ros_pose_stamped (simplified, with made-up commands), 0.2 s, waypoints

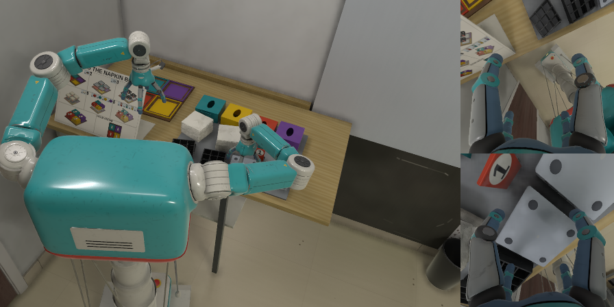R 413 -410 881, 0 0 -100, -93 38 0, 125, tips 0 -70 123, 69 0 123, 0 69 123, -69 0 123. L 419 -12 1172, 0 0 -100, 0 -100 0, 126, tips 0 73 123, 73 0 123, 0 -73 123, -73 0 123. Base. Camera -695 -247 2023, 71 -7 -70, 0 -100 9
right_pose: {position: {x: 0.4134, y: -0.4098, z: 0.8809}, orientation: {x: -0.559, y: 0.829, z: 0.001, w: 0.003}}
right_gripper: {position: 0.1254}
right_thumb: {thumb_x: 0.0000, thumb_y: -0.0695, thumb_z: 0.1231}
right_index: {index_x: 0.0693, index_y: 0.0000, index_z: 0.1230}
right_middle: {middle_x: 0.0000, middle_y: 0.0693, middle_z: 0.1230}
right_ring: {ring_x: -0.0693, ring_y: 0.0000, ring_z: 0.1230}
left_pose: {position: {x: 0.4190, y: -0.0119, z: 1.1720}, orientation: {x: 1.000, y: 0.000, z: -0.001, w: 0.000}}
left_gripper: {position: 0.1261}
left_thumb: {thumb_x: 0.0000, thumb_y: 0.0727, thumb_z: 0.1231}
left_index: {index_x: 0.0728, index_y: 0.0000, index_z: 0.1231}
left_middle: {middle_x: 0.0000, middle_y: -0.0728, middle_z: 0.1231}
left_ring: {ring_x: -0.0728, ring_y: 0.0000, ring_z: 0.1231}
base: {forward: 0.0000, left: 0.0000, turn_left: 0.000}

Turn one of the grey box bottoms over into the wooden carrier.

right_pose: {position: {x: 0.4132, y: -0.4103, z: 0.8806}, orientation: {x: -0.559, y: 0.829, z: 0.001, w: 0.003}}
right_gripper: {position: 0.1256}
right_thumb: {thumb_x: 0.0000, thumb_y: -0.0715, thumb_z: 0.1231}
right_index: {index_x: 0.0713, index_y: 0.0000, index_z: 0.1230}
right_middle: {middle_x: 0.0000, middle_y: 0.0713, middle_z: 0.1230}
right_ring: {ring_x: -0.0713, ring_y: 0.0000, ring_z: 0.1230}
left_pose: {position: {x: 0.4188, y: -0.0119, z: 1.1720}, orientation: {x: 1.000, y: 0.000, z: 0.000, w: 0.000}}
